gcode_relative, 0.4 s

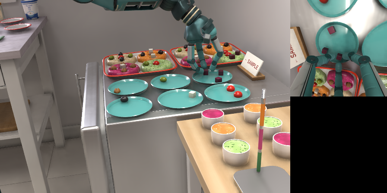R 650 255 881, 15 7 -99, -94 32 -12, 24, tips 0 -20 153, 18 10 152, -18 10 153. Base. Camera 601 -752 1235, -14 90 -41, 99 11 -8

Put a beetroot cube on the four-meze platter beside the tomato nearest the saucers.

G91 G1 X-0.3 Y0.1 Z-3.0 A0.0 B0.0 C0.0 S22.4
M100 (thumb) 0.0 2.5 0.0
M100 (index) -2.0 -1.2 0.5
M100 (middle) 2.5 -1.6 0.0
